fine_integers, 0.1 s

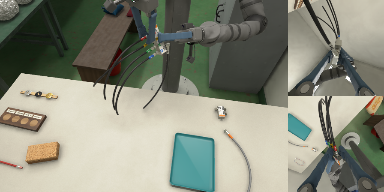R 653 -84 334, -11 8 -99, -65 -76 1, 21. L 626 -47 311, 59 -75 30, 52 64 57, 16. Camera 1228 13 753, -61 -13 -78, -16 99 -4
65332,-8427,33420,-29060,10686,2035,2056,62638,-4749,31091,8861,9153,-2267,1647

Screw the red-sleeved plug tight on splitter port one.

65329,-8424,33406,-29054,10678,2060,2056,61641,-5872,30676,3288,11880,-6920,23
